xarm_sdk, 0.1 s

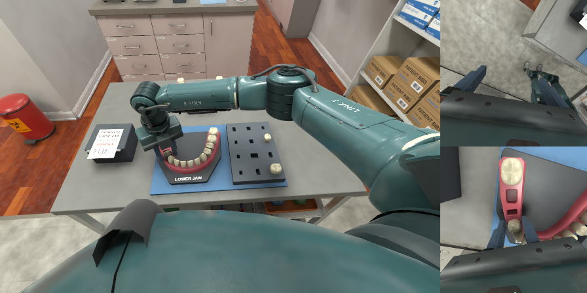R 492 5 915, 0 0 -100, 18 -98 0, 34. L 366 443 1153, 0 0 -100, 0 -100 0, 110. Base. Head -20 52. Camera 100 -25 1407, 58 -21 -79, -34 -94 0
right.set_servo_cartesian([492.2, 5.5, 915.4, -179.8, 0.1, 10.4])
right.set_gripper_position(266)
left.set_servo_cartesian([365.6, 442.9, 1153.2, -180.0, -0.1, 0.1])
left.set_gripper_position(850)
base.move(0.0, 0.0, 0.0)
head.move(-19.7, 51.7)

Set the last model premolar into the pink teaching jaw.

right.set_servo_cartesian([492.2, 5.5, 923.4, -179.8, 0.2, 10.3])
base.move(0.0, -0.1, 0.0)
